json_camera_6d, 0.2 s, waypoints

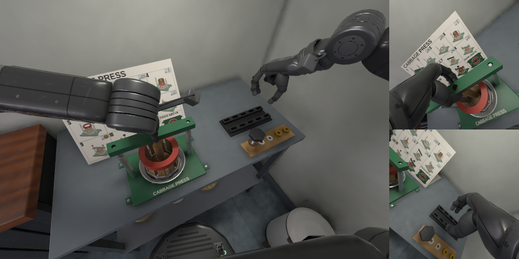R 212 -105 489, -1 62 79, -60 -63 49, 38, tips 15 21 124, 24 73 125, 6 73 125, -10 40 66, -21 39 60. L -119 11 455, -1 63 78, 40 71 -57, 28, tips 16 -25 125, 24 -68 126, 7 -68 125, -10 -43 56, -22 -42 51. Base. Head -9 49. Camera 573, 1 -62 -78
{"right": {"position": [0.212, -0.105, 0.489], "rotation": [-0.797, 0.470, -0.379, -0.603, -0.631, 0.487], "gripper": 0.038, "thumb": [0.015, 0.021, 0.124], "index": [0.024, 0.073, 0.125], "middle": [0.006, 0.073, 0.125], "ring": [-0.010, 0.040, 0.066], "little": [-0.021, 0.039, 0.060]}, "left": {"position": [-0.119, 0.011, 0.455], "rotation": [0.917, -0.308, 0.255, 0.400, 0.715, -0.574], "gripper": 0.028, "thumb": [0.016, -0.025, 0.125], "index": [0.024, -0.068, 0.126], "middle": [0.007, -0.068, 0.125], "ring": [-0.010, -0.043, 0.056], "little": [-0.022, -0.042, 0.051]}, "base": [0.000, 0.000, 0.000], "head": [-0.159, 0.855]}

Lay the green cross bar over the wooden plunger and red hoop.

{"right": {"position": [0.212, -0.105, 0.489], "rotation": [-0.798, 0.470, -0.378, -0.603, -0.631, 0.488], "gripper": 0.038, "thumb": [0.015, 0.020, 0.124], "index": [0.024, 0.073, 0.125], "middle": [0.006, 0.073, 0.125], "ring": [-0.010, 0.040, 0.066], "little": [-0.021, 0.040, 0.059]}, "left": {"position": [-0.119, 0.021, 0.468], "rotation": [0.916, -0.309, 0.255, 0.400, 0.715, -0.573], "gripper": 0.013, "thumb": [0.018, -0.057, 0.113], "index": [0.022, -0.051, 0.120], "middle": [0.005, -0.052, 0.119], "ring": [-0.010, -0.043, 0.055], "little": [-0.022, -0.042, 0.051]}, "base": [0.000, 0.000, 0.000], "head": [-0.160, 0.855]}
